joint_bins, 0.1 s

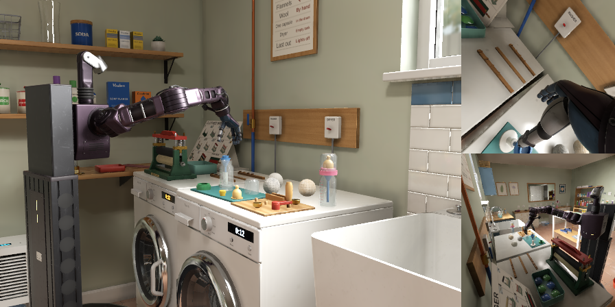R joints 141 71 -133 94 93 -71 24, 480 -397 1044, -18 -1 -98, 98 -9 -18, 74, tips 13 -4 105, 17 82 105, 4 82 106, -10 84 102, -24 83 89. Torso joints 617. Base. Camera -806 -1668 1157, 71 69 -9, 70 -72 0

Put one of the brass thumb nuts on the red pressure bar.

115 137 142 116 125 128 113 234 128 128 128 128 128 128 128 128 128 128 128 128 128 128 128 128 128 128 128
